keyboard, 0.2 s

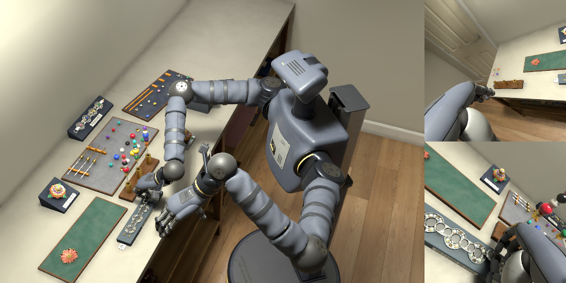R -227 1385 1129, -3 100 1, -93 -3 38, 5, tips 17 34 106, 18 64 108, 6 45 64, -10 43 57, -22 41 52. L -73 1046 782, 0 100 0, 96 0 28, 96, tips 15 12 123, 21 -106 124, 4 -106 125, -13 -107 122, -28 -104 102. Base. Camera 1420, 1 69 72, 100 -1 0

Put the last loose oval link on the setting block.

R> d1 f9 x5
